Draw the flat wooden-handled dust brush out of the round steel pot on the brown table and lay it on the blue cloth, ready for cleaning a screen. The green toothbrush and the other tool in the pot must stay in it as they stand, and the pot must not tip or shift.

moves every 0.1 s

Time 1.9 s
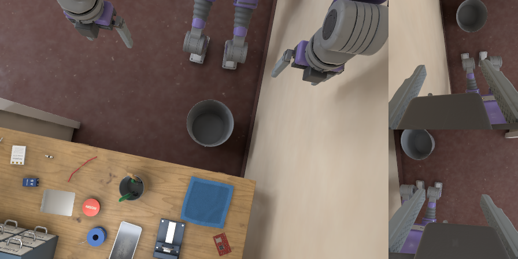C584 R451662316500600500402500521080e481630406 L556661294500600500402500520080e571630388

R500500500500500500492
R500505493497501496500 L491503496497500501500
R499512481494503490479 L476508489492501502500
R496519470491504487500 L462511483488501503500
R494523464490504486486 L452513480487501503500
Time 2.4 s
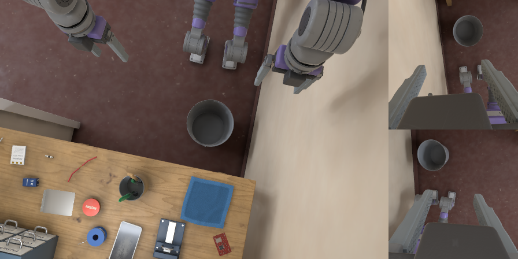C584 R450668306514598490404516524052e479631403 L544665288497599487402500521080e570629390

R493525462490504485500 L449514480488501503500
R492525461490504485487 L448514481488501503497
R490524461490504486500 L447513481487501504500
R490524462490504486486 L447512482487500504491
R490524463490504485500 L447512483487500504500
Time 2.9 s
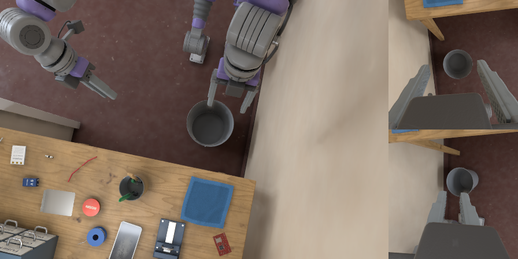C584 R446681285539587471415546525019e471638394 L516672278492593464402499522068e567629391

R490524462491504485489 L447512482488501504492
R490523462491504486500 L448512481488501503500
R491523462490504486494 L448512481487501503491
R492523462490504486500 L448513481487501503500
R493523461490505486500 L449513480488501504491
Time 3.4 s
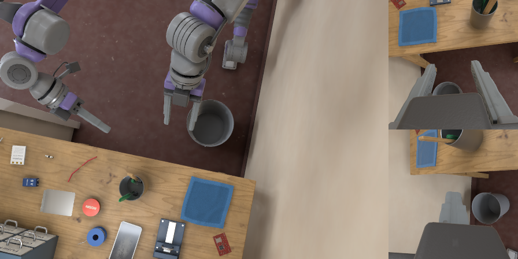C584 R441694264558567454433571520000e461650382 L487679267486582444403500524044e559633385

R494523460490505485500 L451515477488501504500
R497522460490504485500 L453516475487501503500
R501520460490504486500 L455518472487501503500
R507519460490504486500 L459521468488501503500
R512515465490504486500 L468521468488501503500
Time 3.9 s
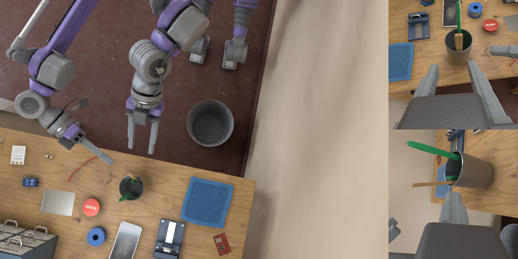C584 R442705243568540439457590510000e453670370 L463689252481566427403500525042e546643375

R515510472491504485500 L479518471487501504497
R511504483493504489500 L490511481490501503497
R505501494
L500500499
R500500500500500500500
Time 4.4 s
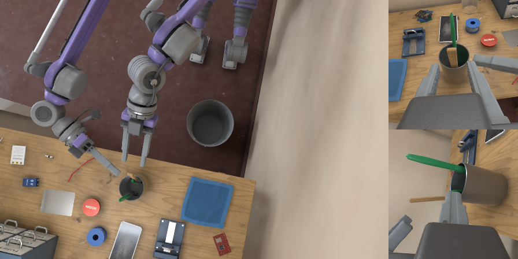C584 R445707237570526433468595504000e453676367 L459693245478557420404500526039e542647371

R500500500
hold
hold
hold
hold
R506501494 L498506490
